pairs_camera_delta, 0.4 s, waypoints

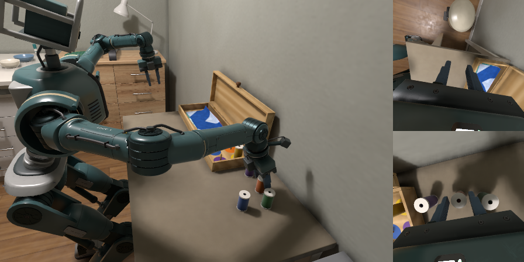R 216 159 746, 28 77 57, 31 49 -81, 47. L -216 -248 1162, 12 83 55, 95 -26 19, 36. Base. Camera 1354, 5 -86 -51

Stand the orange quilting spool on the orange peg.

R: position x=+0 y=+8 z=+5 | base forward=+0 left=+0 turn_left=+0.0
